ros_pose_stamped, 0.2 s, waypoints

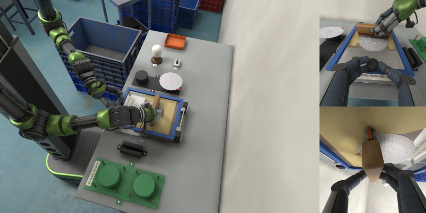R 551 -31 928, 19 67 -72, -98 12 -15, 15, tips 0 -16 144, 12 17 146, -12 17 146. L 378 -2 921, 86 -13 -48, -15 -99 0, 17, tips 0 19 145, 12 -16 145, -12 -15 146. Base. Camera 611 -550 1761, -3 54 -84, 99 10 3
right_pose: {position: {x: 0.5515, y: -0.0313, z: 0.9277}, orientation: {x: -0.634, y: 0.675, z: 0.194, w: 0.323}}
right_gripper: {position: 0.0153}
right_thumb: {thumb_x: 0.0000, thumb_y: -0.0155, thumb_z: 0.1442}
right_index: {index_x: 0.0115, index_y: 0.0168, index_z: 0.1455}
right_middle: {middle_x: -0.0115, middle_y: 0.0169, middle_z: 0.1460}
left_pose: {position: {x: 0.3783, y: -0.0018, z: 0.9213}, orientation: {x: 0.859, y: -0.065, z: 0.506, w: 0.039}}
left_gripper: {position: 0.0172}
left_thumb: {thumb_x: 0.0000, thumb_y: 0.0189, thumb_z: 0.1448}
left_index: {index_x: 0.0115, index_y: -0.0160, index_z: 0.1449}
left_middle: {middle_x: -0.0115, middle_y: -0.0149, middle_z: 0.1459}
base: {forward: 0.0000, left: 0.0000, turn_left: 0.000}

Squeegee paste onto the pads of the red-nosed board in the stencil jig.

right_pose: {position: {x: 0.5193, y: -0.0266, z: 0.9232}, orientation: {x: -0.635, y: 0.676, z: 0.197, w: 0.318}}
right_gripper: {position: 0.0006}
right_thumb: {thumb_x: 0.0000, thumb_y: 0.0112, thumb_z: 0.1310}
right_index: {index_x: 0.0115, index_y: -0.0078, index_z: 0.1328}
right_middle: {middle_x: -0.0115, middle_y: -0.0085, middle_z: 0.1334}
left_pose: {position: {x: 0.3780, y: -0.0011, z: 0.9161}, orientation: {x: 0.864, y: -0.065, z: 0.498, w: 0.038}}
left_gripper: {position: 0.0020}
left_thumb: {thumb_x: 0.0000, thumb_y: 0.0030, thumb_z: 0.1387}
left_index: {index_x: 0.0115, index_y: -0.0077, index_z: 0.1427}
left_middle: {middle_x: -0.0115, middle_y: -0.0031, middle_z: 0.1407}
base: {forward: 0.0002, left: 0.0000, turn_left: 0.000}
